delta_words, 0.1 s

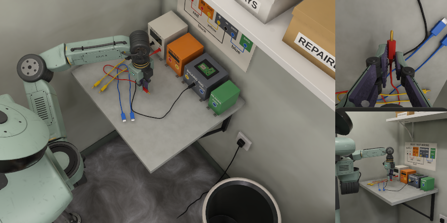R -68 1116 769, 0 100 -1, -69 0 -72, 11. Base. Camera 1196, 2 86 50, 100 -3 0

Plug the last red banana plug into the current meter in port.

R right 13 away 28 ccw 19 close 11 B500500500
